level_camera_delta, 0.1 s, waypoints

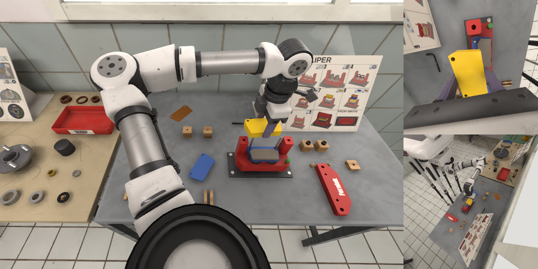R 194 427 369, 0 100 1, 9 1 -100, 57. Base. Head -3 52. Camera 605, 0 79 62, 100 0 0

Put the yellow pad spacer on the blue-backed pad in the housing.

R519510463499511500489 B500500500 E502500
